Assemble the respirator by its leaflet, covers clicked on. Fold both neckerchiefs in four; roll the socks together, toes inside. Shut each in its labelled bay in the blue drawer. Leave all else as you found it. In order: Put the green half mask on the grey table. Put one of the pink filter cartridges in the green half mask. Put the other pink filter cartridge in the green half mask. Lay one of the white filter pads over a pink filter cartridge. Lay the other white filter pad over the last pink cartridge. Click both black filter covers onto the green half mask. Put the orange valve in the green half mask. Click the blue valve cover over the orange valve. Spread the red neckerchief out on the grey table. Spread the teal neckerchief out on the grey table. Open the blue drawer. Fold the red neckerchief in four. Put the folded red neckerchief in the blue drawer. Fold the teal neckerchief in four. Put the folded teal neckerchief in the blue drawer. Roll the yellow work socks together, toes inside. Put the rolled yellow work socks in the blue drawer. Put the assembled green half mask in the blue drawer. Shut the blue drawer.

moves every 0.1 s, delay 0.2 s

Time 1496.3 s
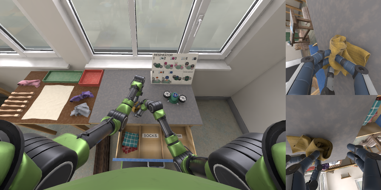C557 R486698337436576492496486401069t500456646i512543647m488543647e556657244 L479699353464570438535572561008t500511644i512487648m488486646e464639295 E500557

R499508499t500498500
R499507499
R499507499
R500506499500499500500
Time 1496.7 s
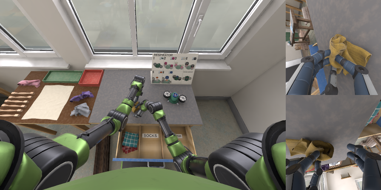C557 R486701337436576492496486401070t500456646i512543647m488543647e556657244 L479699353464570438535572561007t500511644i512487648m488487645e464639296 E500557

R500505499
R500505499
R499505499
R499505499
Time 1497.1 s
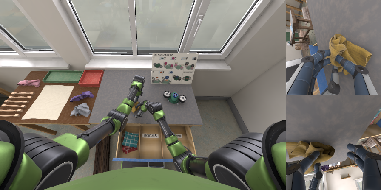C557 R486702337435576492497486401070t500456645i512543647m488543647e556657244 L479699353464570438535572561007t500512644i512487648m488488645e464639296 E500557

R499504499
hold
R500499499500500500500
Rt500498500
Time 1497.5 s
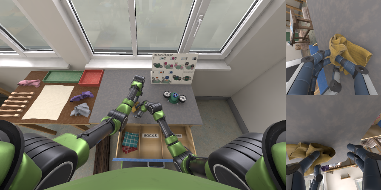C557 R484703339435576493496487401069t500456645i512543647m488543647e553657246 L477699356463570439535572560007t500512644i512487648m488488645e462639298 E500557

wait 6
Rt500499500
R499500500499500500500 L500499499502500499500t500489495i500515494m500506498
L499498498505500496500t500499499i500504497m500498500
L499498497510500493500t500512501i500490498m500489501
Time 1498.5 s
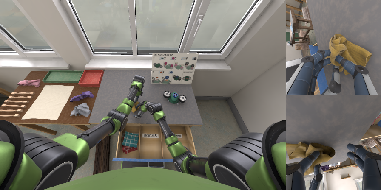C557 R486703337435576492497487401070t500456645i512543647m488543647e556657244 L479699353464570438535572561007t500512644i512487648m488488645e464639295 E500557

L499497497514500491500t500517501i500485498m500485501
L499497498517500490500t500516501i500484499m500487501
L500496499518500489500i500490500
L500496500519500489500t500503500i500496500
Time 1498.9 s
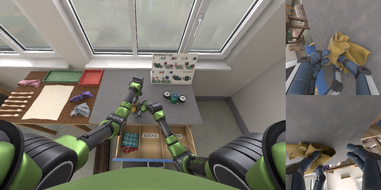C557 R486703337435576492496486401070t500456645i512543647m488543647e556657244 L479699353469579448540561569030t500524645i512478646m488477646e460645287 E500557

L500496500520500488500i500500501m500499500
L500497500520500488500t500499500i500501500
L500496500520500488500i500501500
L501496500520500488500
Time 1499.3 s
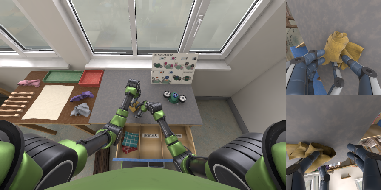C557 R484702340435576492496486401070t500455645i512543647m488543647e553657247 L477698356481593467547538580042t500530645i512471647m488472646e452651277 E500557

L501495501520500488500
L500494500520500489500
Rt500500501 L500493500519500489500
L500492498519500489500
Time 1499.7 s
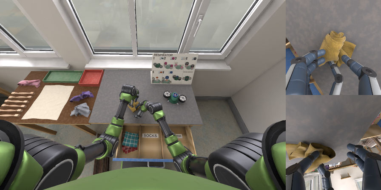C557 R484702340435576492496486401070t500455645i512543647m488543647e553657247 L478696357494599490551511585040t500529645i512472646m488472646e448655264 E500557

L499490497518500489500
L497489494518500489500
L495489492518500489500
L495491491515500491500
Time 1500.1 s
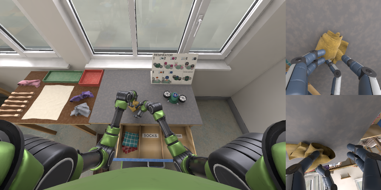C557 R484702340435576492496486401070t500456646i512543647m488543647e553657247 L478694357507599512551486585040t500529645i512472646m488472646e444656252 E500557

Rt500500499 L496494494510499495500
hold
R500501499 L500499499502500499500
hold
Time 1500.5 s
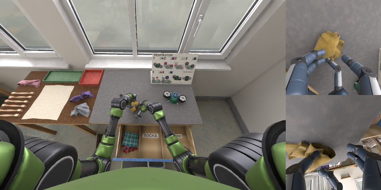C557 R484702340435576492496486401070t500456645i512543647m488543647e553657247 L477691356516595528548468582040t500529645i512472646m488472646e442656242 E500557

hold
hold
hold
hold
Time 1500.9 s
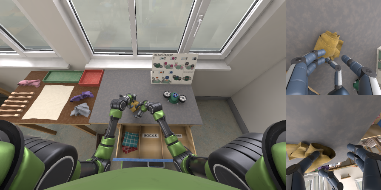C557 R484702339435576492496486401070t500456645i512543647m488543647e553657247 L477691356517594528548467581040t500529645i512472646m488472646e442656242 E500557

Rt500500501 L498499497502502499500t500503500i500497500m500497500
L495498495504504497500
L492498492506505496500
L491498491507505495500
L491500491507505495500
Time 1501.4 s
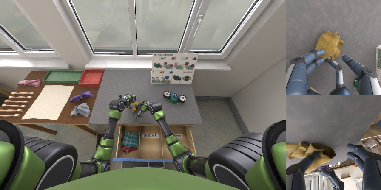C557 R484702340435576492496486401070t500456646i512543647m488543647e553657247 L476690354520593531550463578045t500532645i512469646m488469646e441656239 E500557

L491500492507505495500
L492501492507505496500
L493500492507505496500
Rt500501500 L494501492506505496500
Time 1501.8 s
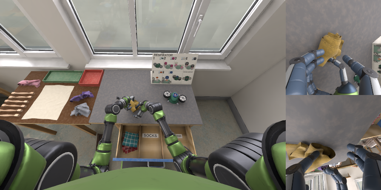C557 R484702340435576492496486401070t500456646i512543647m488543647e553657247 L473690352527589537552454572046t500532645i512469646m488469646e442656233 E500557

L494502493505505496500
L494504494505505496500
L494505494505505495500
L494506494505505495500
